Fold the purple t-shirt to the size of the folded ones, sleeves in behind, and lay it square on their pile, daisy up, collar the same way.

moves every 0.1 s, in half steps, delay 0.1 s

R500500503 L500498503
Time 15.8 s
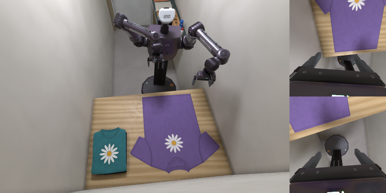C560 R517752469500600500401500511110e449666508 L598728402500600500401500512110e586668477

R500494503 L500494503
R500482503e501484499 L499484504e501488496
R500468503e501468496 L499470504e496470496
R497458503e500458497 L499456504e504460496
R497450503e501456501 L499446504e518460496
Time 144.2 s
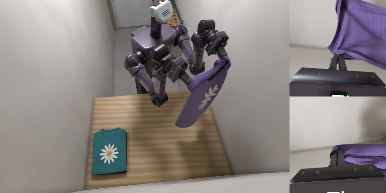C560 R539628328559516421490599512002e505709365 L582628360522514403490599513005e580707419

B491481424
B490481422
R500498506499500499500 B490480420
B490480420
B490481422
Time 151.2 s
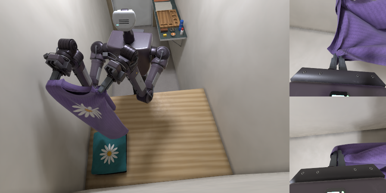C560 R398629335487515402502599515002e403709384 L451629328448515416502599516005e495707372

hold
R503498503 L503498503
hold
R500502497500502500500 L501502499
R501502501500504500500 L501502504499502501500
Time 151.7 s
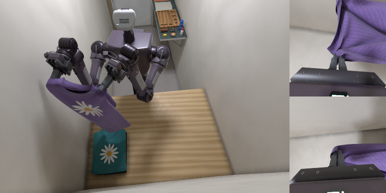C560 R398629335486515402502599515002e403710384 L451628328448514416502599516005e495707372

R501502507 L500502508497502500500
R500502508 L498502513
R497504508 L498504513500498500500
R497506506 L500506511500496500500
R497508506 L497508511500494500500
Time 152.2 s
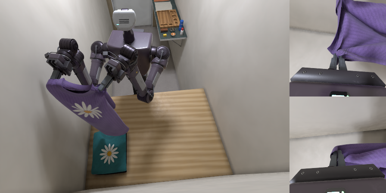C560 R397630337485515402502599515002e402711385 L450630331448514415502599515005e497709372

R496508507 L496510513500494500500
R493510510499502501500 L494510517499494499500
R491512511 L493510521499494499500
R490512510 L493514521500494500500
R490514510 L493516521500492500500
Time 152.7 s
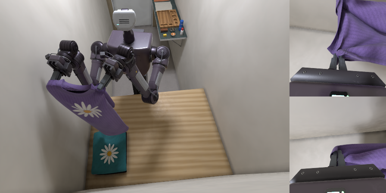C560 R394634338484514402501599514002e402715386 L447634334454513412501599515005e505707368

R490516510 L491516523500492500500
R490516510501500501500 L491516523500492500500
R490518510500500503500 L490518524500492500500
R490518513 L488518522499492499500
R490516513 L488516522499492499500
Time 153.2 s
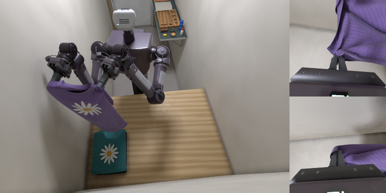C560 R390639340484514402500599514002e404720388 L444639340462513409500599514005e514700364

R490514510 L491516523500492500500
R490514510 L491516523500492500500
R493514510499500501500 L491514520500492500500
R493512510 L493512518500494500500
R494510508 L494510517500494500500
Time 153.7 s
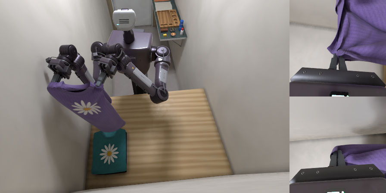C560 R387643342484513402499599514002e407725390 L441643345469513406499599514005e517692363

R496510507 L496510515499494499500
R496508507 L496508513499496499500
R497506506 L497506511500496500500
R499504504 L498506510
R499502504499502501500 L500504508500498500500
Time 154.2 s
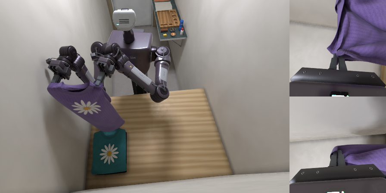C560 R385646343484514402499599514002e408727392 L439646347473513405499599514005e517688362

R500502506 L500502508
hold
hold
hold
hold
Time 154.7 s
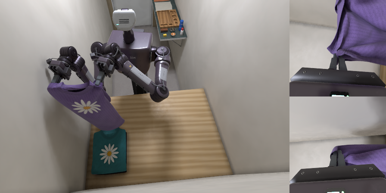C560 R385647343484513402499599513002e408728392 L439647348473513404499599514005e517687362

hold
hold
hold
hold
hold
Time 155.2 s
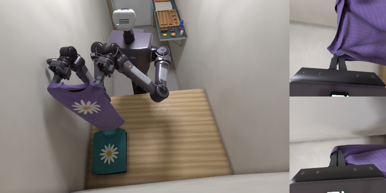C560 R385646343484513402499599513002e408728392 L439647348473513404499599514005e517687362

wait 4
R503500503 L503502503
R503504500 L504504501
R504508499503500500500 L504508499503500500500
R506510497 L504510496
R504514493506500500500 L504512493504500501500
R504516490507500502500 L504516490506500500500e507512499
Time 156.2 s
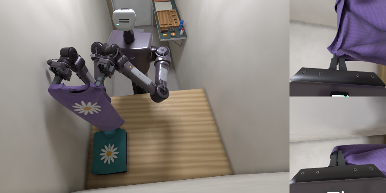C560 R385649342484515402499599515002e408729394 L439649347473515405499599516005e518689362

R504518487507500502500 L504520487506498500500e507516499
R506520486508500500500 L506520486508498500500e501522501
R506522483510500499500 L506524483510500502500
R503524480511500500500 L505526482510500502500
R503526477513500502500 L506526477513500502500
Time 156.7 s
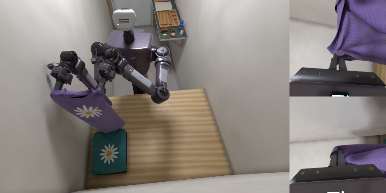C560 R386655337484523404498597524002e406731395 L440655342474522406498597523005e519694363

R505526476513500502500 L505526476514500500500
R506526475513500502500 L503526475514500500500
R506526475514500500500 L505526473513500502500
R506524475514500500500 L506526475513500502500
R505524473513498502500 L506524475513500502500
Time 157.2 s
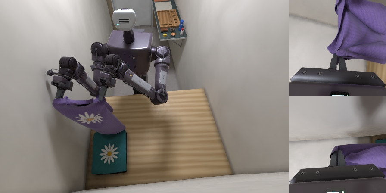C560 R387663330483536408497593537002e403731396 L440663334473534410497593536005e517704365

R505524473513498502500 L506524475514500500500
R506524475513500502500 L505526476514500500500
R505524476513500502500 L503524475513500502500
R505524476513500502500 L505524473513500502500
R505524476513500502500 L505524476511500500500
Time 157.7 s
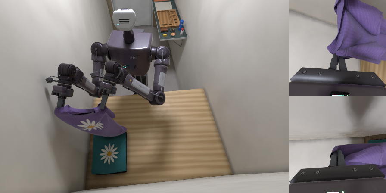C560 R387670322483547413496588548002e402731395 L441670326473545415496588548005e513712368

R503524475511500500500 L505526476510500502500
R505524476511500500500 L506526475510500502500
R506524475510500502500 L506524477510500502500
R505524476510500502500 L505524476510500502500
R505524476510500502500 L505524476510500502500
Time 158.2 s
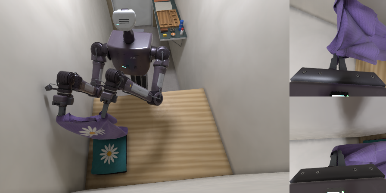C560 R388678314483556419495582557002e401729395 L442678318472554420495582557005e510718371

R506524477510500502500 L506526477511500500500
R505524479508500500500 L505524479510498502500
R505520482508500500500 L503520480507500502500
R505518482507500502500 L503516483506500500500
R503514486506500500500 L506516486506500500500
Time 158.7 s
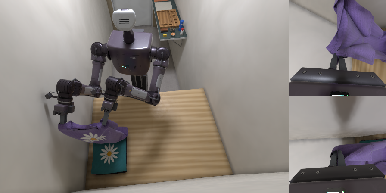C560 R389685307482563424494576564002e400728394 L442685311472560425495577564005e506722374

R503512489504500499500 L506514489506500500500
R504510490503500500500 L503510492504500501500
R504508493503500503500 L503508494503500500500
R503504497 L504506496503500500500
R503502497503500500500 L503502497
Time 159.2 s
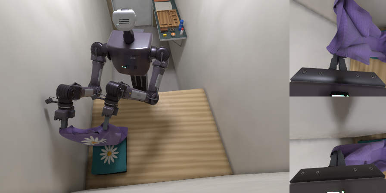C560 R389688303482565427494574567002e400728394 L442689308472563428495574567005e505723376

L503500500
R503498503
hold
hold
hold
hold
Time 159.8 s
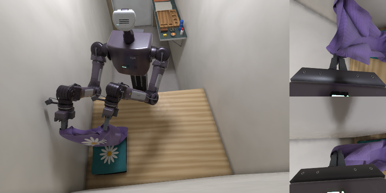C560 R389689303482566427494573568002e400727394 L442689307472564428494574568005e505723376

hold
hold
R503498503
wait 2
R503498500 L503498500503500500500
R503498494503500500500 L503498494
R503498489 L503500489503498500500
R504500485506500500500 L504500485506498500500
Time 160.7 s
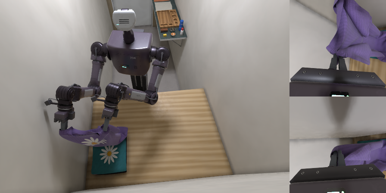C560 R389689301482567428494572569002e400726393 L442689306472565429494572569005e503722376

R505500479507500502500 L503498480507498499500
R503498475507500502500 L505498476507498499500
R502498473508500500500 L505500473508498500500
R505498473510500502500 L505500470510498499500
R506498472510500502500 L505498470510498499500
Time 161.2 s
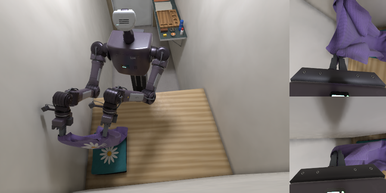C560 R389689294481573434494566575002e400719388 L443689298474571435494566575005e499717375

R505498470508500500500 L506500472510498499500
R505498470508500500500 L506500472510498499500
R505498470510500502500 L505498470510498499500
R505498473510500502500 L505498473508500500500
R505500476507500502500 L503498477508500500500
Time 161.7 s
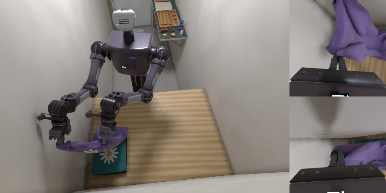C560 R390690284481579442493558581002e401708384 L443690289476578442493559581005e494709373

R503498480506500500500 L505498479507498499500
R503498486506500500500 L504498485504498499500
R503498492 L504498493503498500500
R504498496501500501500 L504498496
hold
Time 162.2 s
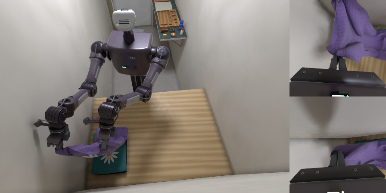C560 R390690280480581445493555583002e402702382 L444690284477580445493555583005e492704372

hold
hold
hold
hold
R503498503 L504498501
hold
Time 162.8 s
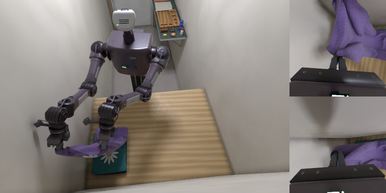C560 R390690280480581445493555583002e402702382 L444690284477580445493555583005e492704372

hold
L504498504
hold
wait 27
R501498499 L504498499
R504498493 L504498493
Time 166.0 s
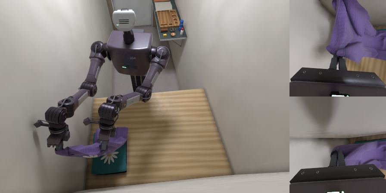C560 R390690279480581445493555583002e402701382 L444690284477580445493555583005e492704372

R504498487497500500500 L504500487
R504500485 L504500485497500500500
R504498485497500500500 L504498485
R503498486497500500500 L506498486497500500500
R503500489497500500500 L504498487497500500500
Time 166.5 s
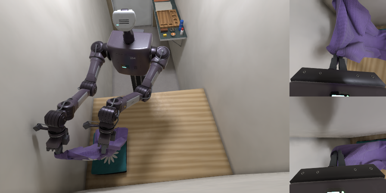C560 R391691274480580444493556582002e403698381 L444690279477579443493557582005e492702372

R504498493497500500500 L503500492497500500500
R503496497
hold
hold
hold
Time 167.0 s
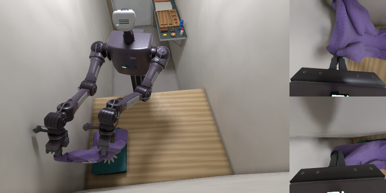C560 R391690273480579442493557582002e403697380 L444691277477579442493558581005e492701372

hold
hold
hold
hold
hold
hold
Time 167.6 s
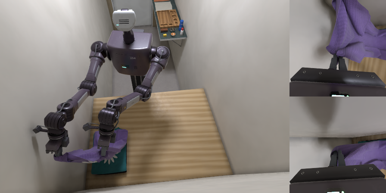C560 R391691273480579443493557582002e403697380 L444691277477579442493558581005e492701372

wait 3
R503502503497500500500 L504502501
R503508500 L504508499497500500500
R503514497494500500500 L504514496494500500500
R504518496492500500500 L506520494492500500500
R504526493489500500500 L506526492489500500500
